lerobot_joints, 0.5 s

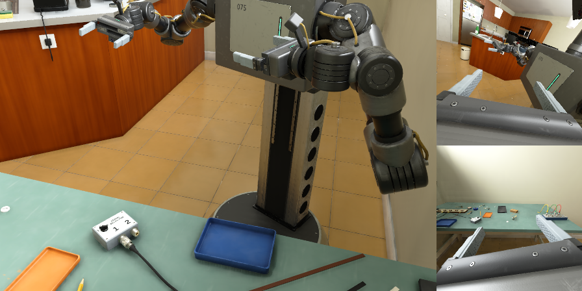R joints -34 54 55 143 -36 -4 -110, 421 -397 1080, 90 43 -7, 43 -87 25, 110. L joints 38 39 9 137 -68 42 -80, 337 161 1144, -18 -98 -7, -98 17 14, 110. Torso joints 671. Base. Camera 999 663 1397, -62 -59 -53, -69 72 0
{"right_j1.pos": -33.6, "right_j2.pos": 54.4, "right_j3.pos": 55.2, "right_j4.pos": 143.3, "right_j5.pos": -35.9, "right_j6.pos": -4.0, "right_j7.pos": -109.8, "right_grip.pos": 100, "left_j1.pos": 38.2, "left_j2.pos": 39.0, "left_j3.pos": 9.0, "left_j4.pos": 136.5, "left_j5.pos": -68.2, "left_j6.pos": 42.1, "left_j7.pos": -79.6, "left_grip.pos": 100, "t1.pos": 670.7, "forward.pos": 0.0, "left.pos": 0.0, "turn_left.pos": 0.0}

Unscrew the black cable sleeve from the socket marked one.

{"right_j1.pos": -33.4, "right_j2.pos": 54.6, "right_j3.pos": 54.7, "right_j4.pos": 143.5, "right_j5.pos": -35.8, "right_j6.pos": -4.5, "right_j7.pos": -109.7, "right_grip.pos": 100, "left_j1.pos": 38.1, "left_j2.pos": 39.0, "left_j3.pos": 9.1, "left_j4.pos": 136.5, "left_j5.pos": -68.2, "left_j6.pos": 42.2, "left_j7.pos": -79.6, "left_grip.pos": 100, "t1.pos": 670.6, "forward.pos": 3.1, "left.pos": -0.3, "turn_left.pos": -10.4}
